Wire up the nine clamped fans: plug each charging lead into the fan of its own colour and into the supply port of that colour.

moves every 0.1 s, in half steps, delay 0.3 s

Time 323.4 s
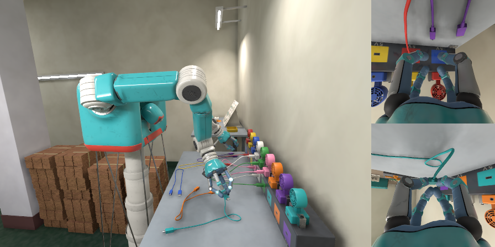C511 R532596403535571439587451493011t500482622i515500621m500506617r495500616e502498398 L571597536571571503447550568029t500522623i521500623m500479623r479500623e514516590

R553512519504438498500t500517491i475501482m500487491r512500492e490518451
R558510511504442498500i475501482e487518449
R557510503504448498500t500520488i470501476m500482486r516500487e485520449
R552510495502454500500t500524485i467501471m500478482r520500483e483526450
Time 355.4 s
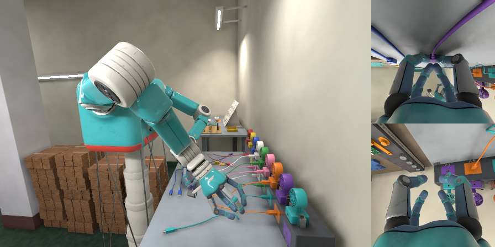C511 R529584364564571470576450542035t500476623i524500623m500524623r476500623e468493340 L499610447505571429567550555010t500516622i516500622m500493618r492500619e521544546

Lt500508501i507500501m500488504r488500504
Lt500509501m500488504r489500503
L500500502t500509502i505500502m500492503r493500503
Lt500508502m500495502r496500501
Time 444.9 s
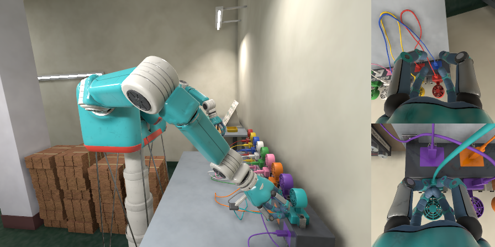C511 R562588364574567492555447564003t500487620i513500621m500503616r495500616e480498350 L552582555532594486468524592035t500524623i524500623m500476623r476500623e490501610

R522496495
hold
hold
R510496499500502498500t500518488i472500480m500480484r521500484
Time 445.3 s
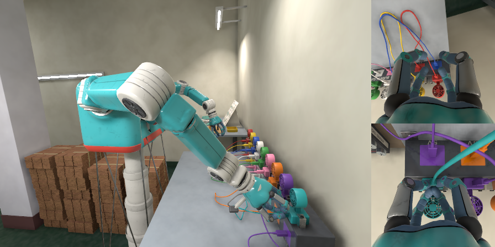C511 R562588364577563491552445565003t500487620i514500621m500503616r495500616e477502347 L552582555532594486468525592035t500524623i524500623m500476623r476500623e490501610

R498498500500500500500t500502499i497500499m500498499r503500499
R496498501t500499500i501500500m500501500r499500500
R494496501m500500499r501500499
R482486502t500499500i500500499m500500499r500500499
R466474504t500498499i501500499m500501499r499500499
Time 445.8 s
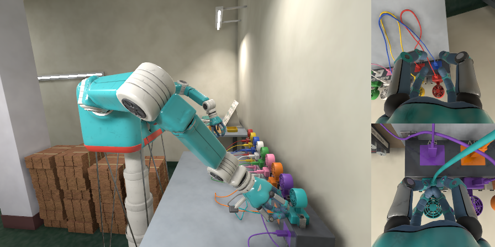C511 R562588364577563491552445565004t500487620i514500621m500504617r494500617e477501347 L552582555531594486468524592035t500524623i524500623m500476623r476500623e490501610

R448458507500502502500t500488501i511500500m500515503r487500502
R431454509501502506500t500487502i513500501m500518504r484500504
R416458507501502508500i511500502m500518505r484500505
R407468500501502508500t500496502m500512504r489500504e450456474
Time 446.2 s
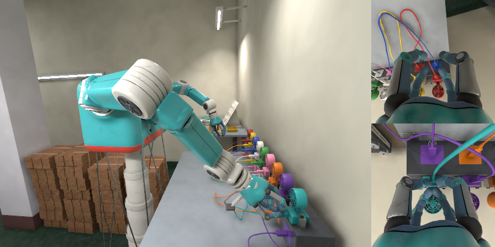C511 R557584365577563491552445565010t500484620i517500621m500507617r491500618e473496344 L552582555531594486468524592035t500524623i524500623m500476623r476500623e490501610

R405476496501502510500t500498501m500507502r493500502e442468471
R411480495501502510500e433484466
R425486494499502506500m500502500
R441490496499502504500r498500500
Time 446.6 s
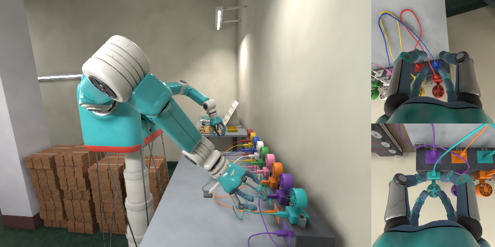C511 R538577366573567491557447563041t500472623i528500623m500526622r474500623e461487337 L552582555531594486468524592035t500524623i524500623m500476623r476500623e490501610

R467496498r499500500
R490496499
hold
hold
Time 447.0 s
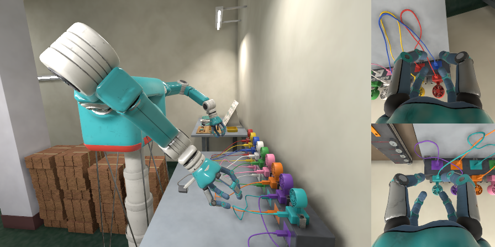C511 R523574365570571489560450562044t500471623i529500623m500528623r471500623e451486333 L552582555531594486468524592035t500524623i524500623m500476623r476500623e490500610

hold
hold
hold
hold
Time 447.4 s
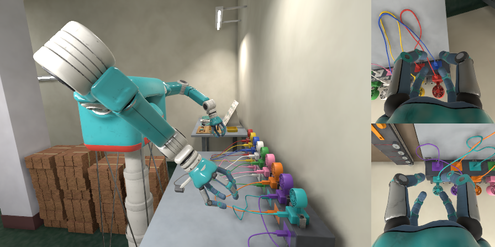C511 R523574365570571489560450562044t500471623i529500623m500529623r471500623e451486333 L552582555531594486468524592035t500524623i524500623m500476623r476500623e490500610

hold
hold
hold
hold
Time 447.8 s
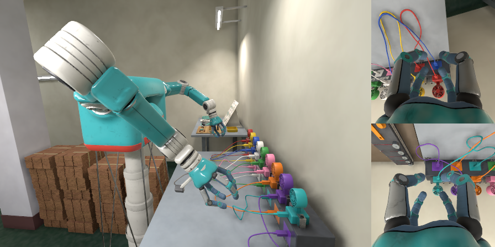C511 R523574365570571489560450562044t500471623i529500623m500529623r471500623e451486333 L552582555531594486468524592035t500524623i524500623m500476623r476500623e490500610

done
